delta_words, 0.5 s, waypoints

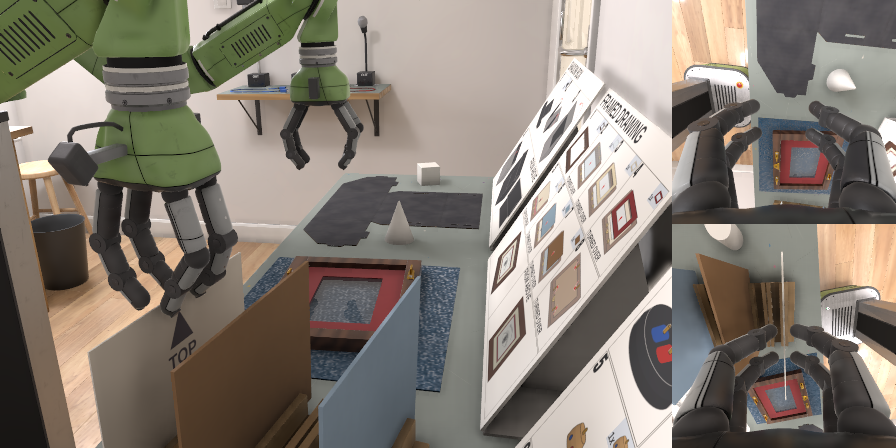R -146 213 473, -3 100 2, -91 -4 40, 13, tips 19 -15 147, 18 15 147, -18 15 147, -18 -15 147. L -30 237 1016, 0 100 0, 98 0 -18, 54, tips 18 35 146, 18 -35 147, -18 -35 146, -18 35 146. Base. Camera 383, -1 33 94, 100 4 0

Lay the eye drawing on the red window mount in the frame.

R down 15 tipaway 0 close 13t500510500i500491500m500491500r500509500 L near 1 close 1t501500500i500500500m500500500r500500500 B500500500
